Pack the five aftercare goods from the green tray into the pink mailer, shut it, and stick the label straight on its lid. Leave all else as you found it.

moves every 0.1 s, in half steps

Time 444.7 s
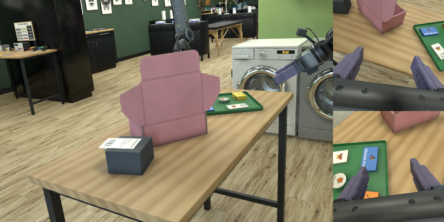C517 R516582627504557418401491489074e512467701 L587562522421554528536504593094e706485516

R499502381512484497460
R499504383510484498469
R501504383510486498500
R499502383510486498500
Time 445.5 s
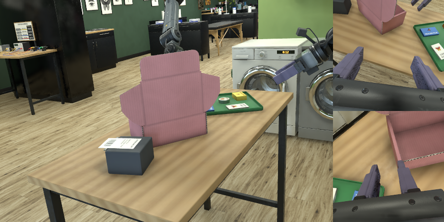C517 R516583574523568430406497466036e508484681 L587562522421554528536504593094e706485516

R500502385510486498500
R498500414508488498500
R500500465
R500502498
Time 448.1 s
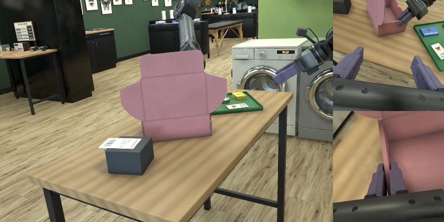C517 R528596553504571430400500494013e522506666 L587562522421554528536504593094e706485516

R522500491500526500500
R519500492500520500519
R511500493500512500500
hold
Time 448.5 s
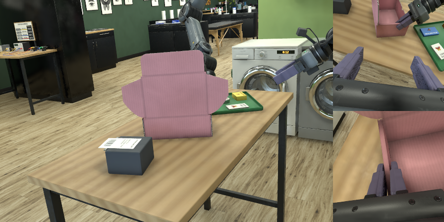C517 R532596551493571430400500510013e527510667 L587562522421554528536504593094e706485516

hold
hold
hold
hold
hold
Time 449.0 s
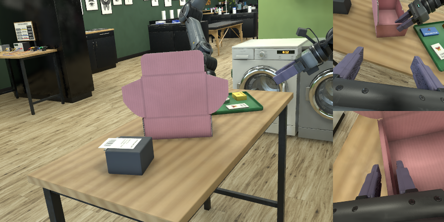C517 R532596551493571430401500510032e528510667 L587562522421554528536504593094e706485516

R500462510
R502428524500500500540e477470544
R501438549504498501540
R506468570508496500540
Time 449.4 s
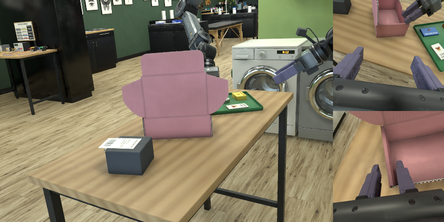C517 R533585559493572431400499509032e523504674 L586562522421554528536504593094e706485516

R508498595514494499540
R508520613518494498540
R508528621518492498540
R508528623518492498530
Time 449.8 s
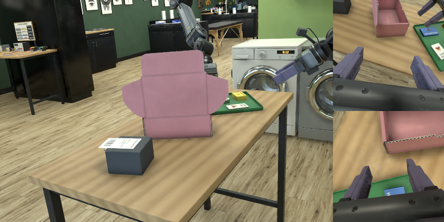C517 R534588581497580440400500505069e518493686 L587562522421554528536504593094e706485516

R506528624520492499500
R506528616518494500500
R506516568510496500500
R503506522504498499500
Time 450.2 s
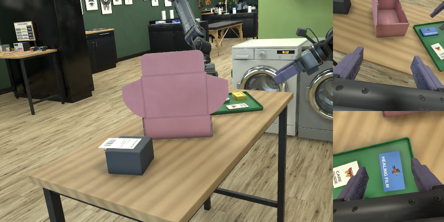C517 R536593604500586450400500500084e515483693 L586562522421554528536504593094e706485516

hold
hold
hold
hold
hold
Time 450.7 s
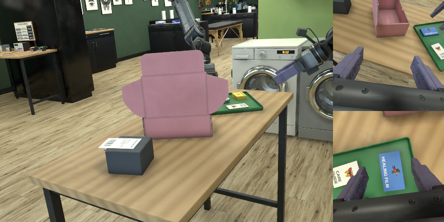C517 R535593604500587450400500500084e514483693 L587562522421554528536504593094e706485516

R500530492
R499560486500502500500
R502566483
R501558485500500500464
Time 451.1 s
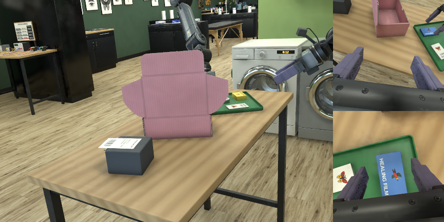C517 R536603601500587450400500501084e519491690 L587562522421554528536504593094e706485516

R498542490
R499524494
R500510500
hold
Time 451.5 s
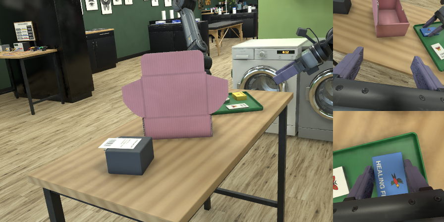C517 R535609599500586450400500501057e522496687 L587562522421554528536504593094e706485516

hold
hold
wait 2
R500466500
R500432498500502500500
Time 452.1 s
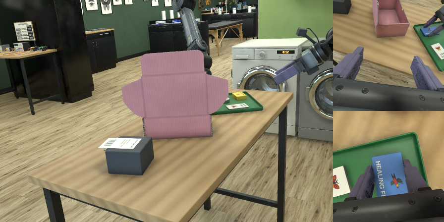C517 R536607599500586450400500501057e521494688 L587562522421554528536504593094e706485516

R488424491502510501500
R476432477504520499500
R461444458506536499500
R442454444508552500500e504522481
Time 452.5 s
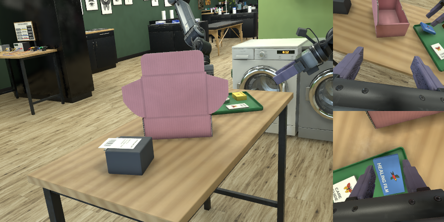C517 R532593596494588452401500512054e516488689 L587562522421554528536504593094e706485516

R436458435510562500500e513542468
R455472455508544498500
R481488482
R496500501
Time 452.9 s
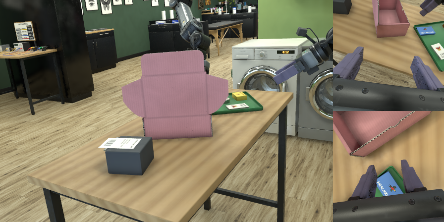C517 R521585585480590462411499546048e517494684 L586562521421554528536505593094e706485516

hold
hold
R523514521496476501523
R546530547492452502500
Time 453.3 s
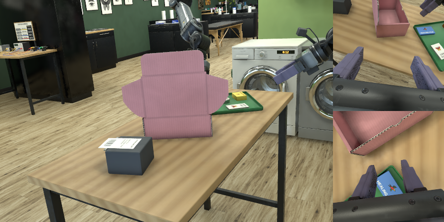C517 R523587587482590460408500539048e517492685 L587562521421554528536505593094e706485516

R555536559490444502500
R551532552490448500500
R532518530492468500500
R511506512
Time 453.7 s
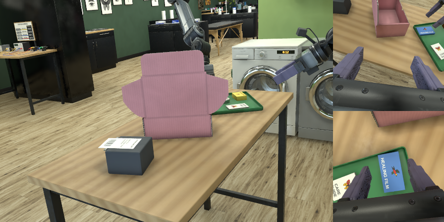C517 R533593597497587450400500506071e515486690 L587562522421554528536504593094e706485516

R502500501500498500500
R500500500
hold
hold
hold
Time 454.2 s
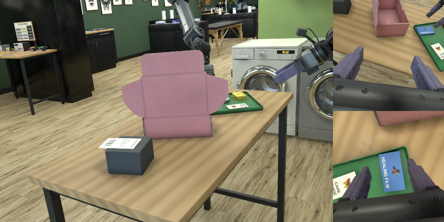C517 R533593597498587450400500505071e515486691 L587562522421554528536504593094e706485516

R498530492
R499560486
R502566481
R501558485500500500477
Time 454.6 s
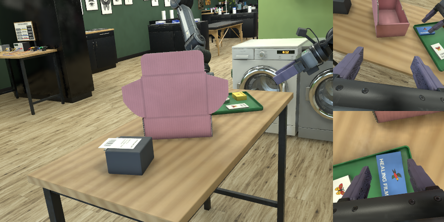C517 R533603595498587450400500505071e520494687 L587562522421554528536504593094e706485516

R498540490
R499524496
R500510498
hold
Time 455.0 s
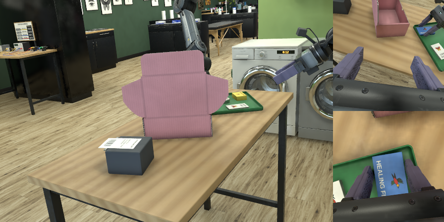C517 R533610594498587450400500505063e522498684 L587562522421554528536504593094e706485516

hold
R500500500
hold
hold
R500466500
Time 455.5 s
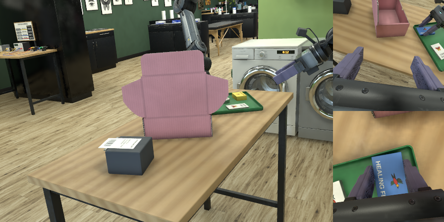C517 R533609593498587450400500505057e522498684 L587562522421554528536504593094e706485516

R498432499500502500500
R488426493502510500500
R479434482504520499500
R463444465506536501500
